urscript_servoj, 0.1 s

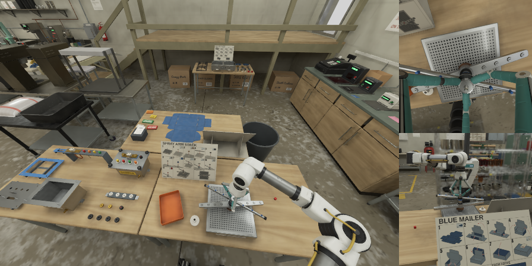R joints 115 47 -97 106 -77 93 8, 489 -147 155, 0 0 -100, -64 -77 0, 24, tips 0 -18 166, 18 8 166, -15 10 166. Torso joints 253. Base. Camera 172 4 982, 72 9 -69, 13 -99 0
servoj([2.0131, 0.8283, -1.6912, 1.8535, -1.3388, 1.6223, 0.1462])
rq_move(219)
set_thumb([0.000, -0.018, 0.166])
set_index([0.018, 0.008, 0.166])
set_middle([-0.015, 0.010, 0.166])
set_torso([0.253])
set_base([0.000, 0.000, 0.0000])

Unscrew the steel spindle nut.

servoj([1.9779, 0.8351, -1.6455, 1.8543, -1.3555, 1.6492, -0.4713])
rq_move(241)
set_thumb([0.000, -0.001, 0.157])
set_index([-0.003, -0.004, 0.153])
set_middle([0.004, 0.001, 0.154])
